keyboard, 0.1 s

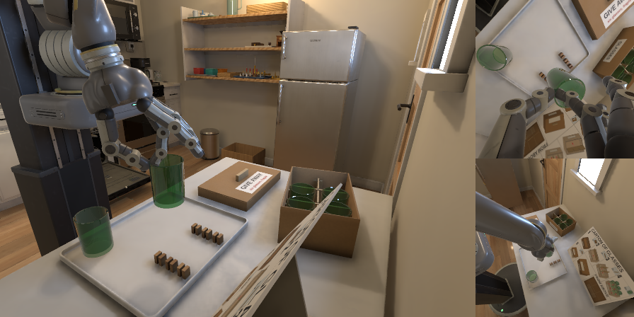R -172 185 464, 26 96 7, 94 -27 23, 0, tips 0 -12 175, 30 95 176, 0 8 177, -30 96 176. Base. Camera 421, 1 36 93, 100 -1 0

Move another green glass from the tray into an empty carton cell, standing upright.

> d21 f1 w10 q1
